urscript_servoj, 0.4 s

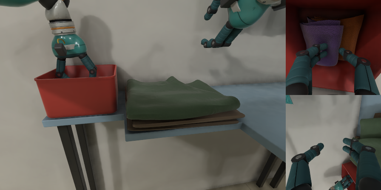R joints 73 85 -52 140 16 -74 -92, 559 -250 1005, 94 -2 -34, -34 0 -94, 49, tips 0 -34 146, 12 33 147, -12 33 147. L joints 97 44 -64 70 83 -85 -44, 625 123 844, 7 -9 -99, 0 100 -9, 29, tips 0 23 146, 12 -22 146, -12 -24 147. Torso joints 412. Base. Head -8 23. Camera 191 -14 978, 91 -14 -39, -15 -99 0
servoj([1.2750, 1.4826, -0.9115, 2.4480, 0.2781, -1.2982, -1.6024]) # right
rq_move(155) # right
set_thumb([0.000, -0.034, 0.146]) # right
set_index([0.012, 0.033, 0.147]) # right
set_middle([-0.012, 0.033, 0.147]) # right
servoj([1.6914, 0.7669, -1.1184, 1.2188, 1.4440, -1.4811, -0.7660]) # left
rq_move(197) # left
set_thumb([0.000, 0.023, 0.146]) # left
set_index([0.012, -0.022, 0.146]) # left
set_middle([-0.012, -0.024, 0.147]) # left
set_torso([0.412])
set_base([0.000, 0.000, 0.0000])
set_head([-0.1482, 0.3984])

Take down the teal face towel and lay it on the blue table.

servoj([1.2760, 1.4833, -0.9107, 2.4487, 0.2792, -1.2988, -1.6027]) # right
rq_move(156) # right
set_thumb([0.000, -0.033, 0.145]) # right
set_index([0.012, 0.032, 0.147]) # right
set_middle([-0.012, 0.032, 0.147]) # right
servoj([1.7229, 0.7950, -1.1135, 1.2937, 1.4181, -1.5033, -0.7038]) # left
rq_move(198) # left
set_index([0.012, -0.023, 0.146]) # left
set_middle([-0.012, -0.022, 0.146]) # left
set_base([0.000, 0.000, -0.0001])
